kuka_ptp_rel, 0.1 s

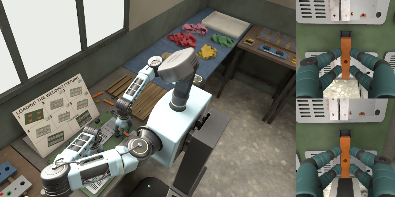R joints 81 20 -105 114 -105 78 7, 326 -5 70, -1 0 -100, 0 -100 0, 11, tips 19 -14 130, 19 13 130, -19 13 131, -19 -14 131. L joints 97 65 -124 134 -108 68 -19, 326 222 70, 0 0 -100, 0 -100 0, 11, tips 19 14 130, 19 -13 131, -19 -13 131, -19 14 131. Torso joints 765. Base. Camera -153 629 1139, 34 -62 -70, -82 -57 10

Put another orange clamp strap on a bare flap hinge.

R: PTP_REL {A1 -0.95, A2 -0.57, A3 -0.86, A4 -1.20, A5 -1.07, A6 -0.86, A7 -0.21}
R: GRIP(0.0)
L: PTP_REL {A1 -1.29, A2 -0.88, A3 -0.52, A4 -1.10, A5 -1.25, A6 -1.23, A7 0.36}
L: GRIP(0.0)
